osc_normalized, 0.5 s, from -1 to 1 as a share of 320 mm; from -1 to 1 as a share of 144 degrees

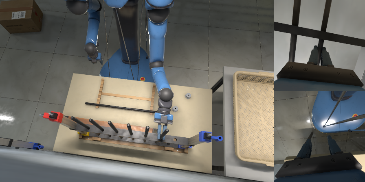R 140 -209 638, -7 0 -100, -8 100 1, 54. L 690 311 961, 96 0 -28, 0 100 0, 15. Base. Camera 820 217 2010, -33 -6 -94, -13 99 -2

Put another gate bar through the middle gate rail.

[0.000, 0.000, 0.000, 0.000, 0.000, 0.000, -0.15, 0.000, 0.000, -0.012, 0.000, 0.000, 0.000, 0.36, 0.000, 0.000, 0.000]
